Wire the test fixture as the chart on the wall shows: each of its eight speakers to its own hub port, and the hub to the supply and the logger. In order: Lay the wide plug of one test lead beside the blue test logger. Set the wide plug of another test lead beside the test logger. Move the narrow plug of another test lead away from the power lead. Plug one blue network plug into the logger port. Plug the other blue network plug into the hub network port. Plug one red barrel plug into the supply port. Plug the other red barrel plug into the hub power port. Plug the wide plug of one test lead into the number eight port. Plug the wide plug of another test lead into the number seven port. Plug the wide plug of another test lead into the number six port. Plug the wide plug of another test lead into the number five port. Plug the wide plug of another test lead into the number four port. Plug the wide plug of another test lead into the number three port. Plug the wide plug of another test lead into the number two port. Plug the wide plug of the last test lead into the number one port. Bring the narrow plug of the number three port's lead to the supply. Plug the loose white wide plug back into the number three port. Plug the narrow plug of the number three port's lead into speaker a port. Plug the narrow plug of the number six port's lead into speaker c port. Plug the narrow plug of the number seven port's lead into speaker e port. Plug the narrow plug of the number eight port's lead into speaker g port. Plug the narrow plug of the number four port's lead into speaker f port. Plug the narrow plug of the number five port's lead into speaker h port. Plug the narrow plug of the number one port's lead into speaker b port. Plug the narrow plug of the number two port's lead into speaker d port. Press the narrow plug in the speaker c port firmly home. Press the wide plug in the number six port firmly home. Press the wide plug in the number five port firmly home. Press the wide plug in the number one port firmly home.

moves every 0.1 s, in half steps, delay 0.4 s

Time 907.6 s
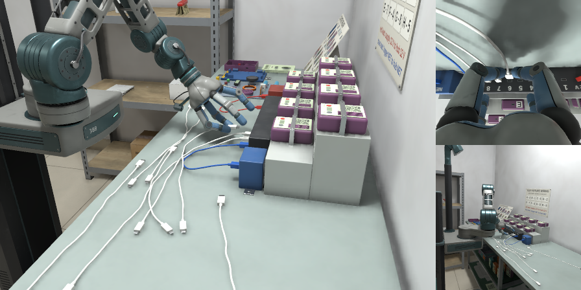C526 R510606504565573481570451553079t500480657i521500657m500578659r418500660e439500493

hold
R507502499498506499500
R514502498499512497500
R524504497501520498500
R532504494501524498500
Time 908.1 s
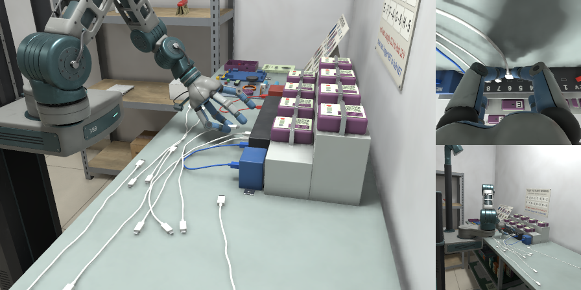C526 R510606504565573481570451553084t500480657i521500657m500583658r413500658e439500493

R535504493501522498500e526528515
R530504495501516498500
R518500496501510498500
R510500498
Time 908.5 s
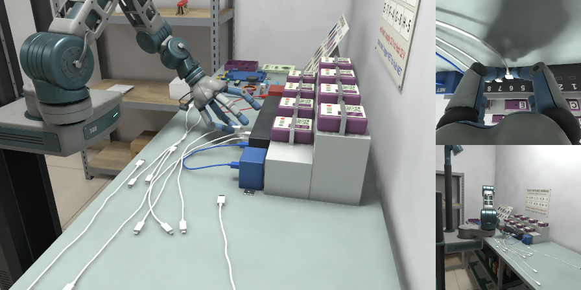C526 R514606503564573474574451545084t500480657i521500657m500583658r413500658e441502495

hold
hold
R500500500
hold
